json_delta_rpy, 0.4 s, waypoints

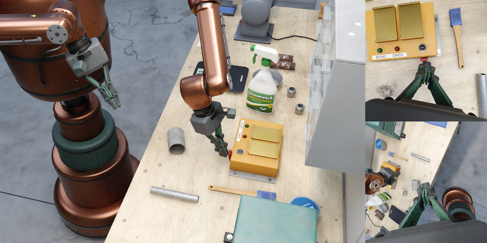R 556 26 282, 28 23 -93, -11 -95 -27, 0. L 707 305 51, 22 25 -94, 43 -89 -14, 0. Camera 1381 -191 1011, -63 33 -70, 49 87 -4

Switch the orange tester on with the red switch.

{"right": {"position": {"x": 0.7, "y": 0.3, "z": -0.4}}, "left": {"position": {"x": -5.8, "y": -5.8, "z": 0.2}, "rotation": {"roll": 0.1, "pitch": -0.4, "yaw": 0.0}}}
